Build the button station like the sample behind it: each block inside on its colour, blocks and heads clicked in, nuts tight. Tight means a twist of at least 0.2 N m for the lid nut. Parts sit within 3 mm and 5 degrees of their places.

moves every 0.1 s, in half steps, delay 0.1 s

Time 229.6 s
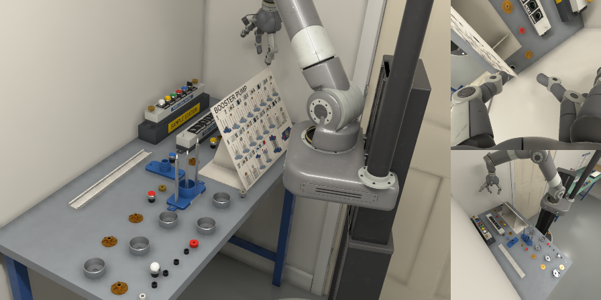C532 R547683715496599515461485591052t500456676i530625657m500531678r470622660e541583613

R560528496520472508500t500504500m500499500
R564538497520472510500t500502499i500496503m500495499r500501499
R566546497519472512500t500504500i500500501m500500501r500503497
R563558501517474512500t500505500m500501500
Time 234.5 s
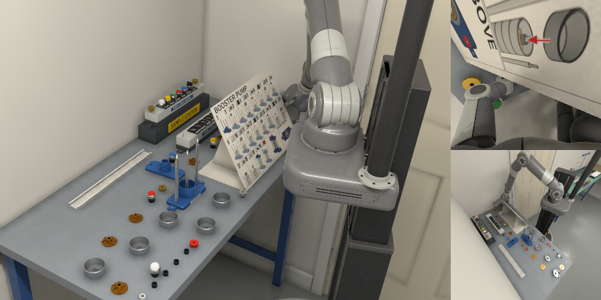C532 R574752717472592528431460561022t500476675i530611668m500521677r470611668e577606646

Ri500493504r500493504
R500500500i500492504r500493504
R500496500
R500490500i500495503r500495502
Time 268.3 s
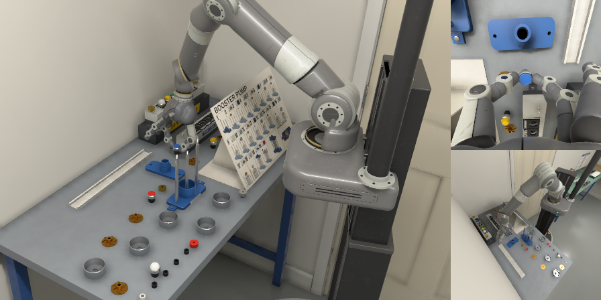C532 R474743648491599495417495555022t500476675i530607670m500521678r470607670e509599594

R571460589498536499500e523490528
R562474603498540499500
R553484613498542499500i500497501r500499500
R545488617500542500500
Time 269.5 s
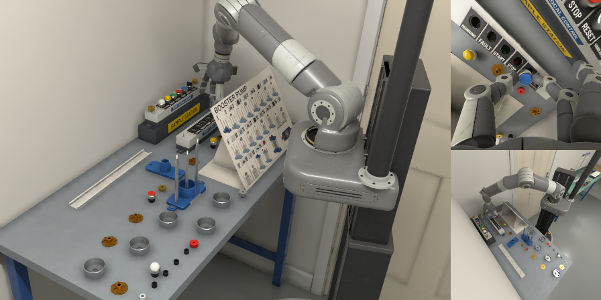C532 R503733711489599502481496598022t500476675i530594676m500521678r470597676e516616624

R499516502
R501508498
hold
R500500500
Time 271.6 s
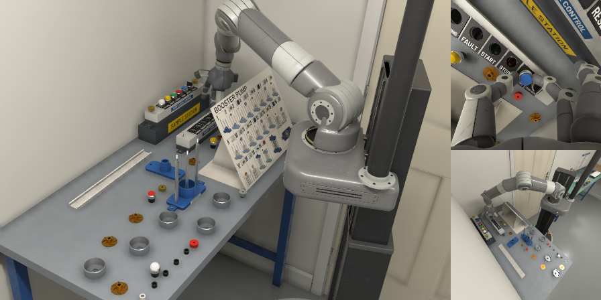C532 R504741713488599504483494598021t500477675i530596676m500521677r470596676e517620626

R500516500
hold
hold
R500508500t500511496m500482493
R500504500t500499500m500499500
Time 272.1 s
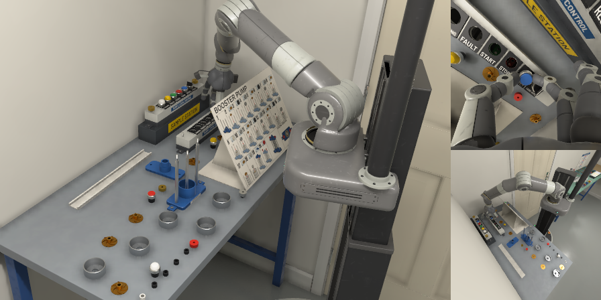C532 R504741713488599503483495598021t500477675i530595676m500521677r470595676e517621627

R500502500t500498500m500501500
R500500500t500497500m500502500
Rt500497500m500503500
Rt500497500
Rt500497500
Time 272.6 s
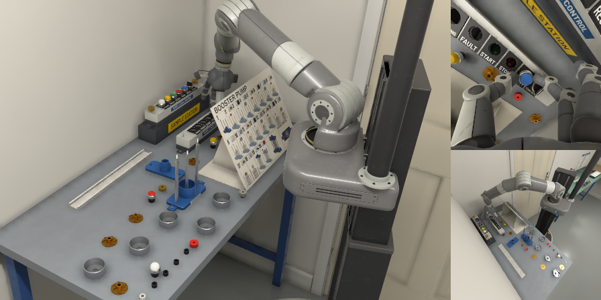C532 R504741713488599503483495598028t500474675i530595676m500525678r470595676e517620627

R500496500i500504498m500502500r500504498
R500490500t500498501i500514493r500514492
R501484498i500519489r500517491
R503478499i500519488m500501500r500516490
R502476501t500499500i500515489r500515490
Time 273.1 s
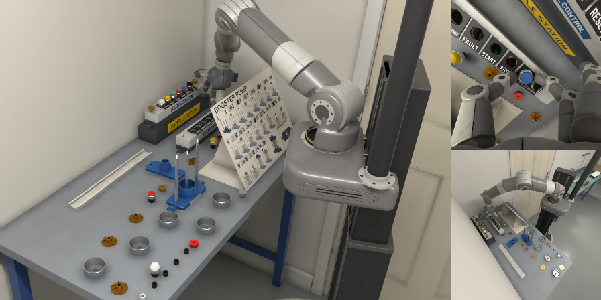C532 R504740713488599503483495598033t500471675i530607670m500527678r470607670e517619626

R500484500i500511492r500512491
Rt500499500i500507495r500508493
Rr500504496
Ri500501499
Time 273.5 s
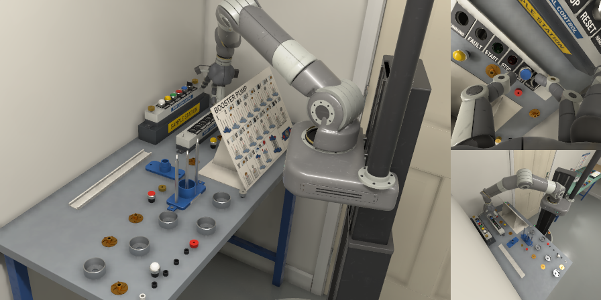C532 R504736713488599504483494598034t500470676i530623658m500528678r470622659e517617625

Rt500503500m500496500
Rt500504500i500502498m500495500
R500498500t500504500
R499498502t500504500m500495500
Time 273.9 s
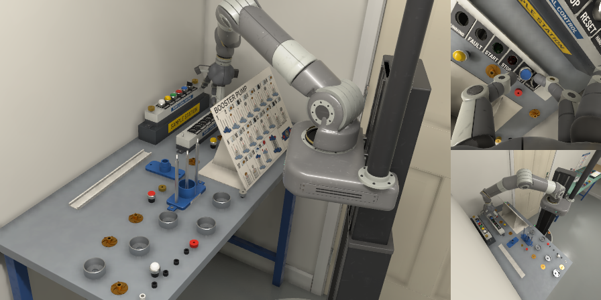C532 R504736713488599503483495598030t500472676i530622659m500525678r470624657e517617625

R499500502502500501500t500504500m500495500
Rt500504500m500495500
Rt500504500m500495500
R500500500503500499500t500504500m500495500
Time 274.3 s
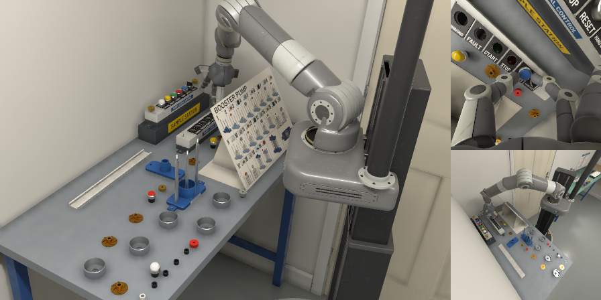C532 R504736713488599504483494598020t500476675i530622659m500519678r470624657e517617625

Rt500504500m500495500
Rt500504500m500495500
R499500502t500504500m500495500
R499502502502500501500t500504500m500495500
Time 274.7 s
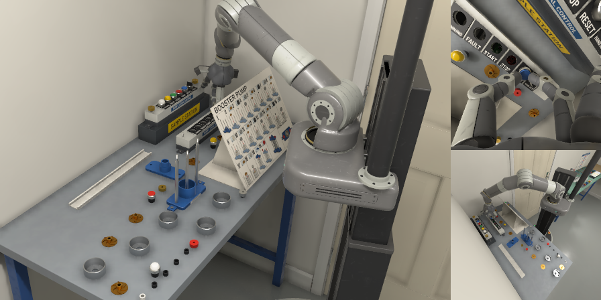C532 R504736713488599505483493598010t500481675i530622659m500514678r470624657e517617625

Rt500504500m500495500
Rt500504501m500496500
R500502500t500504500m500500499
R500506500t500504500m500500499
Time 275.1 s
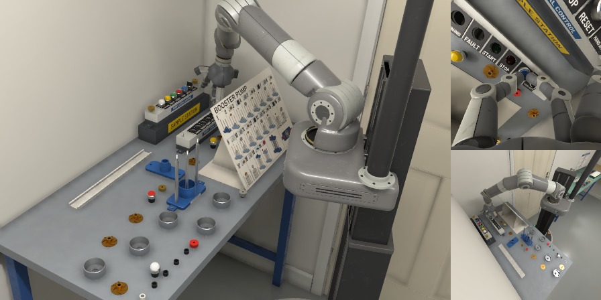C532 R504736713488599506483492598002t500485676i530622659m500510679r470624657e517617624

R500510500t500505500
R500516500t500502500
R501522498t500504498i500501499m500491496r500498502
R501530498r500496504e492518504
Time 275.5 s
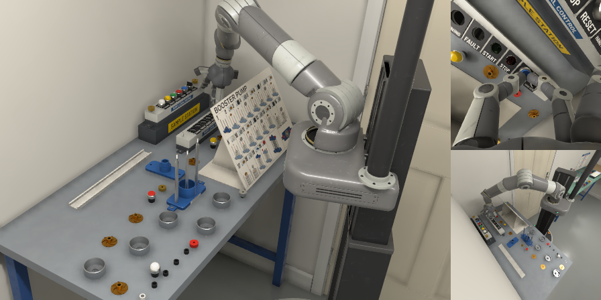C532 R504737713488599506483492598001t500488676i530622659m500512679r470624657e517617625

R500536500i500499500r500495504e492520504
R500540500t500505498m500489496r500495504e494522506
R501546498t500506498i500500499m500488496
R503540499i500502498m500488496r500497502
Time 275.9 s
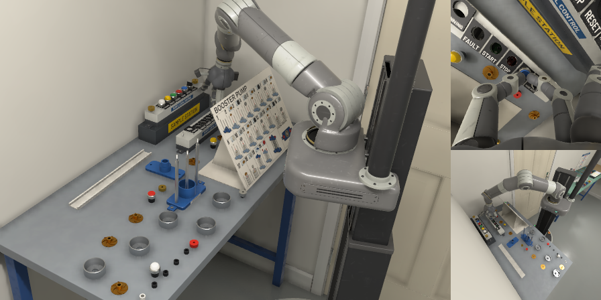C532 R504739713488599506483492598001t500488674i530618663m500513678r470619661e516619625

Rt500503500i500504497m500490497
hold
Ri500505496r500501500
R503538499
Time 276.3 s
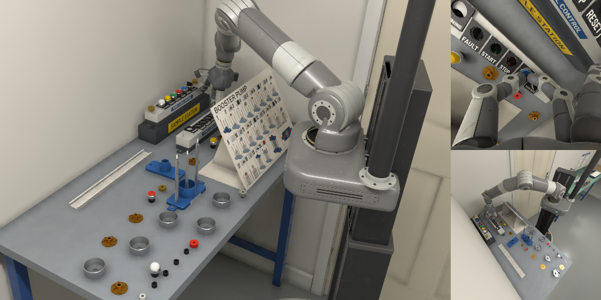C532 R504739713487599507483491598001t500488674i530618663m500513678r470616664e516619625

R503528499t500497501i500502498m500496498r500502498
R503516499t500488502i500504497m500508500r500504496
R503500499t500481502i500505496m500516500r500507494
R501484496t500480502m500518500
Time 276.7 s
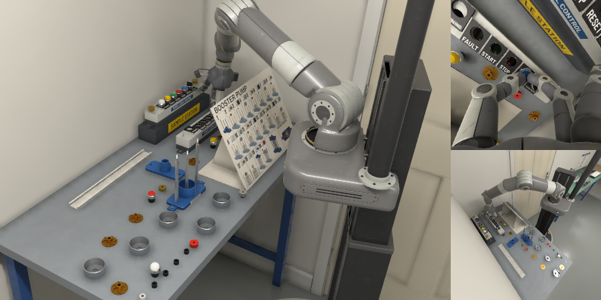C532 R504739713488599506483492598002t500487674i530620661m500513678r470619662e516618625

R499468491500502500500t500485501
R494464479500504500500t500494500m500505500
R481472452501508498500i500502498
R469484423501512498500
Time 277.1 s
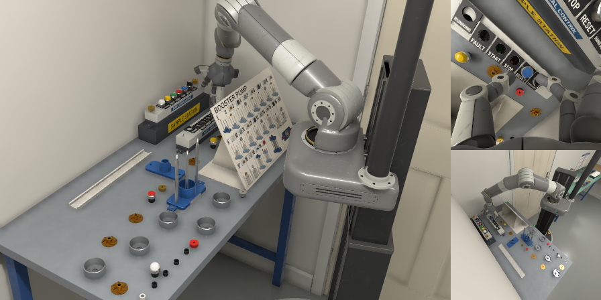C532 R503734710488599506485492599039t500468676i530623659m500530678r470625657e516614622

R461490398499516497500m500499500e463464415
R456492384499518496500e461468404
R453492381499518496500e465468397
R454490379497520497500e471472397
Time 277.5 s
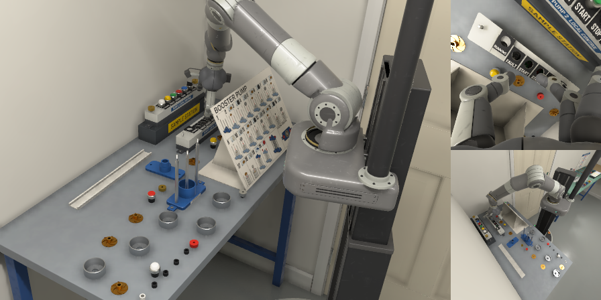C532 R496731690490599508496492600038t500468676i530623659m500530678r470625657e509605604

R454492377497520497500i500503497
R454492379497518495500
R454492379497518495500
R453492381497518497500
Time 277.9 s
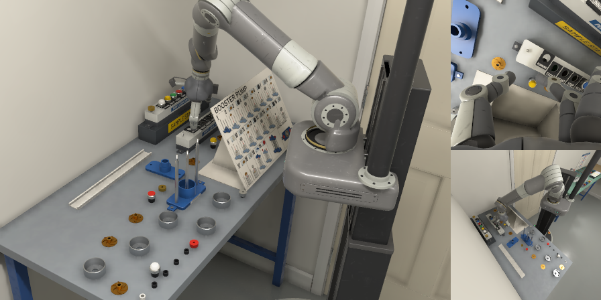C532 R486729663494599508511493599038t500468676i530623659m500529678r470625657e504600581

R454494379497520497500e493500393
R454498379497520497500
R453516381497518497500
R455532383497518497500
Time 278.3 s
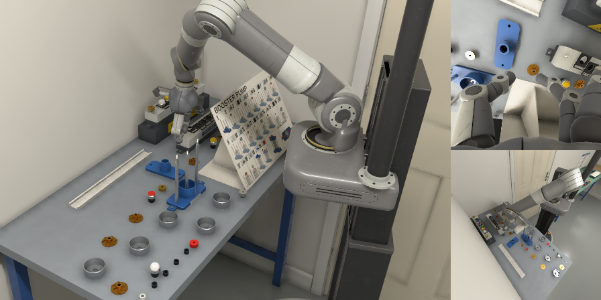C532 R476728637497600507526494596038t500468676i530622659m500529678r470625657e503598557

R458540386497518497500
R458540386497518497500e494540417
R458538393497516497500
R461536402496514499500
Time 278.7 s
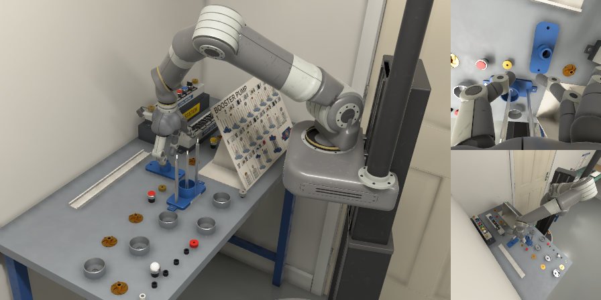C532 R466735611500600506539494592038t500468676i530622659m500529678r470625657e502605538

R469532419498512499500
R476528434498510499500
R481524452498508499500
R487518469
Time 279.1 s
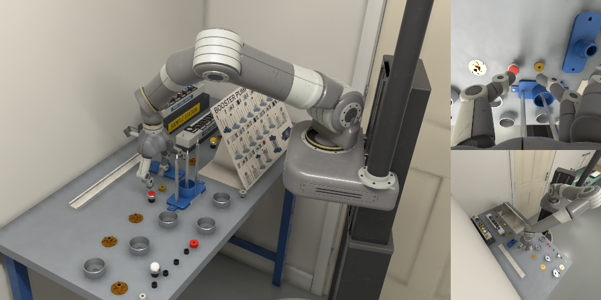C532 R459742593502600505548495588038t500468676i530622659m500529678r470625657e503612526

R495510488
R499504497499500502500
R500500500
hold
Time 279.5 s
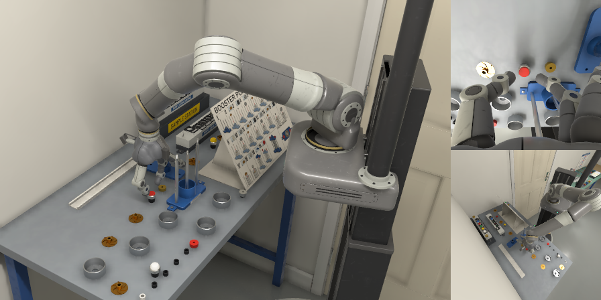C532 R457745588502600504550495587038t500468676i530622659m500529678r470625657e503615524

R500500500
R500508500
R500516500
R500522500
